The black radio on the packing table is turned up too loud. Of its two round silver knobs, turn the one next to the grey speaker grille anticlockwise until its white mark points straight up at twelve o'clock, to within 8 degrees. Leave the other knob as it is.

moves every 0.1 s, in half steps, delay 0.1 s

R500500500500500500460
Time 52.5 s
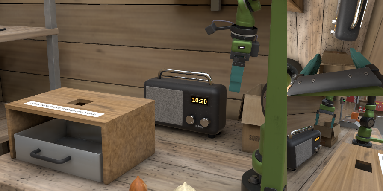C514 R560564530491599514523488597094e568475451

R497496496501492494460
R495492493501478484460
R490488490501462473460
R485484486500450467466
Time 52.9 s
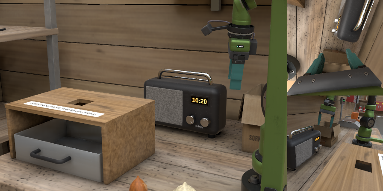C514 R559563529498599514511486598063e568475450

R483482485499444464500
R481482487499440462500
R480484489497438464500
R478486492497438464500
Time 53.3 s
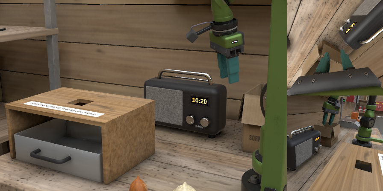C514 R555559526519597518464490593036e567475447

R476486492497438464500
R475488494495438464500
R475490496494436465500
R475492498494434465500
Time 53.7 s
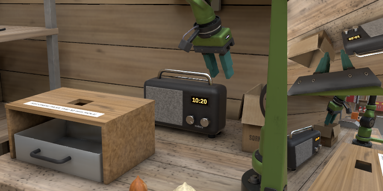C514 R550556525534590528424509565036e566475446

R474496501492434465500
R472498501491434463500
R474502503491434463500
R472504505492434465500
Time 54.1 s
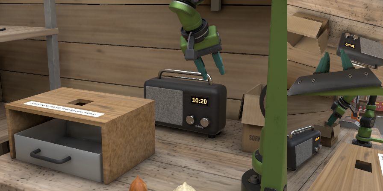C514 R544555525540581542409536519036e566475446

R472508505490434465500
R473512507489432463500
R473518509489432463500
R473522509490432465500
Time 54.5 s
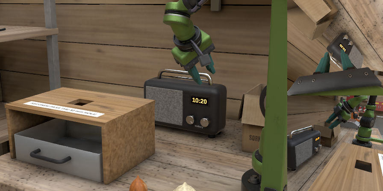C514 R538557526536574557425559470036e565475446

R476526511490432465500
R478528512492434465500
R478534512491434463500
R478540514491432463500
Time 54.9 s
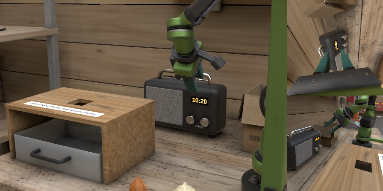C514 R533563529524570567469571437036e564475448

R481546516490432465500
R484550515490434465500
R488552514492438467500
R490550514495444470500
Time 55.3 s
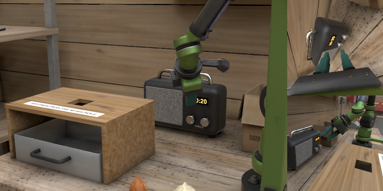C514 R529574532508571570525566429036e561475453

R492546514495452474500
R494538511496460480500
R498532509497468484500
R499530508497474486500
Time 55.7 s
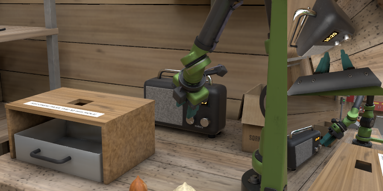C514 R527583535497573568559556442036e558477461

R499524506498478488500
R499518504499484492500
R499510504499490496500
R498504502
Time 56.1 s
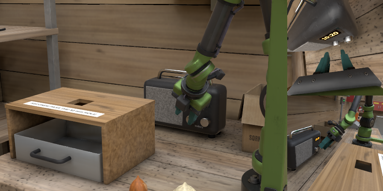C514 R527588536492575566571550451036e556479466

hold
hold
R505512507506504499500
R509522515512508498500e489516541
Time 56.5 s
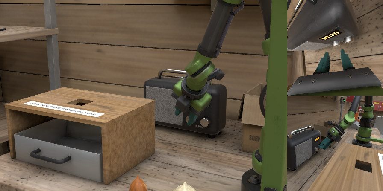C514 R527589537492574566572550452036e556479466

R508524519512506500500
R508520521508504501500
R508514519504504499500
R507508517502502500500
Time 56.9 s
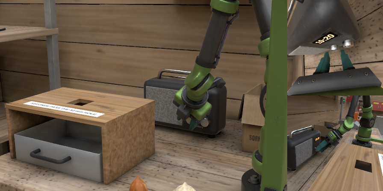C514 R529594541496570572570553452036e553483475

R504504511
R503502506
hold
R500500502
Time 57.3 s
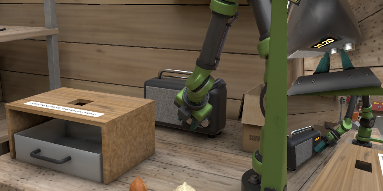C514 R530595543496569572570554452036e553484478

R500500502500500500464
hold
hold
hold
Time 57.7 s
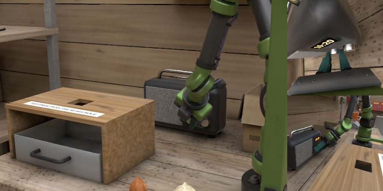C514 R530595543496569572570554452027e553484478

hold
hold
R502500500494500489500
R502502500486500478500
R504502499483500473500
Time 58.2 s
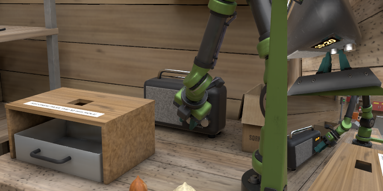C514 R530595543500572569573547450027e552484477

R504500499480500471500
R502500500480500469500
R502500500480500469500
R502500500480500469500
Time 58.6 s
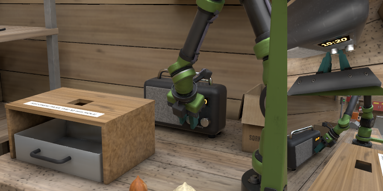C514 R531595543518580558581522445027e547484475

R502500500480500469500
R502500500478500469500
R502500500478500467500
R502500500480498467500
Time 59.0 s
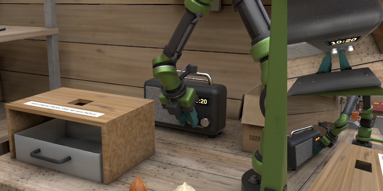C514 R531595542538582543582492443027e544488479

R502500500480498469500
R502498502478500469500
R500498502478500469500
R500498502482498471500
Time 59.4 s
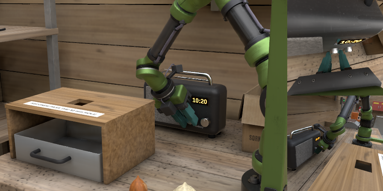C514 R532595541557577530577463447027e537494485

R500498502485498474500
R500498502489498482500
R500500502492498487510
R498500502495498493500
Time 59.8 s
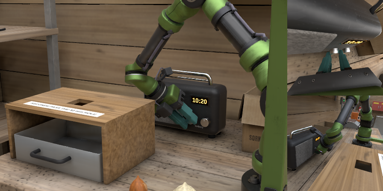C514 R532595541570569521569445453026e531500488

hold
R499500504
hold
hold
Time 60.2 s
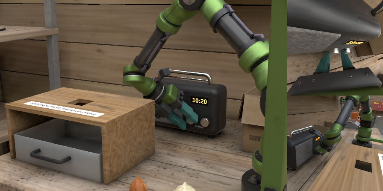C514 R532595542571568521568443454036e529502489

hold
R500500500502500500500
R500500500503500504500
R500500500508500511500e520484498
R500500500514500520500
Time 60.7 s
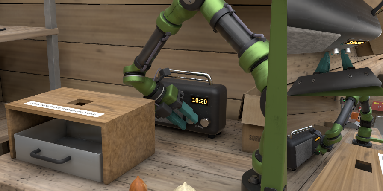C514 R532595542570568522569444454036e530501489

R498500502519500525500
R498502502520500529500
R498502502520500531500
R496500503520500531500
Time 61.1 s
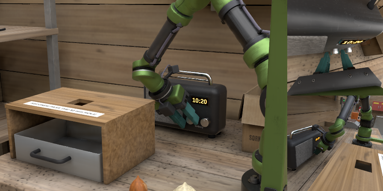C514 R532595542557576531577464448036e537495486

R496500503520500529500
R498500500520500529500
R498500500520500529500
R498500502520500531500
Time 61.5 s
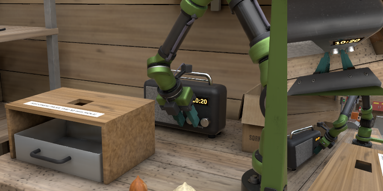C514 R531595542539581543582491444036e543489481

R498500502522502531500
R498498502522502529500
R496498503520500529500
R496500503520500531500
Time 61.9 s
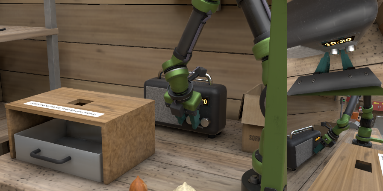C514 R531595543520580556581518445036e546485476

R498500500520500531500
R498498500520500529500
R498498500517502525500
R496498501512500520500
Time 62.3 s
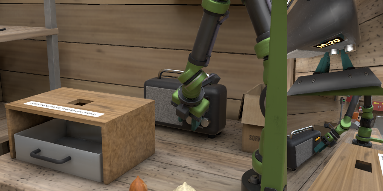C514 R530595543503573568575544450036e549483475

R496500503506500511500
R498500502503500504500
hold
R500500500500500500464
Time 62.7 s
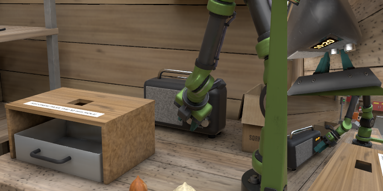C514 R530595543496569572570553452036e551484476

hold
hold
hold
hold
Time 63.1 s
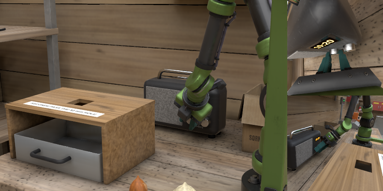C514 R530595543496569572570553452027e551484476

hold
R500498500500500498500
R502500500494500489500
R502500500488500480500
R502500500483500475500
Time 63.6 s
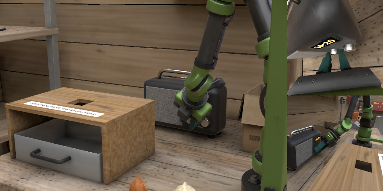C514 R530595543499571570572550451027e550484476

R502500500480500471500
R502500502480500469500
R502498502480500469500e488510512
R502498502480498469500e492512522
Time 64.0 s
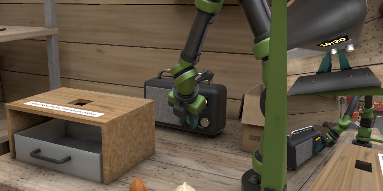C514 R531595543515579559580525445027e545484473

R502498502480498467500e488516525
R502498502480498467500
R502498500480500469500
R502498500480500469500
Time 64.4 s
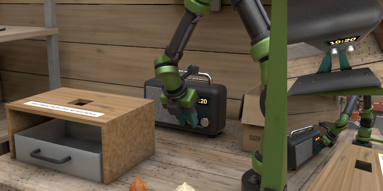C514 R531595542535582545582496444027e542488478

R502498500480498467500
R502498502480498467500
R500498502480500469500
R500498502482500471500
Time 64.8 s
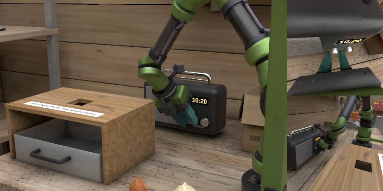C514 R532595541555578532578467447027e536494484

R500498502485498474500
R500498502488498480500
R501498504492498487500
R501498504495498493500
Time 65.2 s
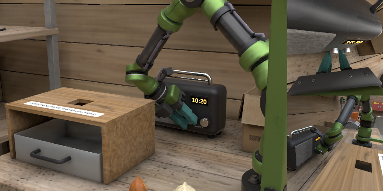C514 R532595541569569522569446452027e529500487

hold
hold
R499500504502498498510
hold
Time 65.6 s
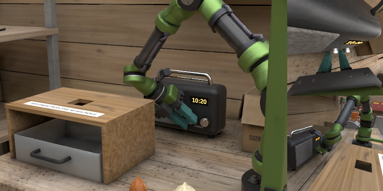C514 R532595541571568520568443453027e528501488

hold
R499500504500498500500
hold
R502500500
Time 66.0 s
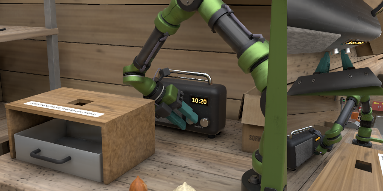C514 R532595542571568521568443454037e528502488

hold
R500500498498502502500
R495498495497504505500
R490498490496508513500
R487496484495510519500
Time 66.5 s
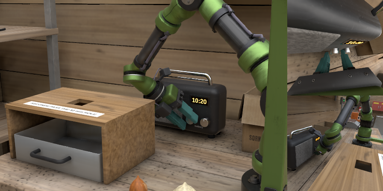C514 R531595541570569519568444454037e529501488

R485490482498510523500
R485478482500508522540
R484450481505502515540
R486426478511498506540
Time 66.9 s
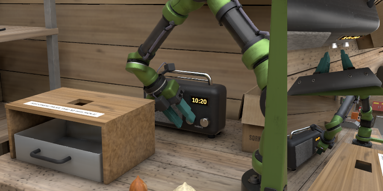C514 R528592537559580514573454450037e534496486

R481418473517496503540
R477422466521494502540
R474440458525494502526
R472462456527492503500
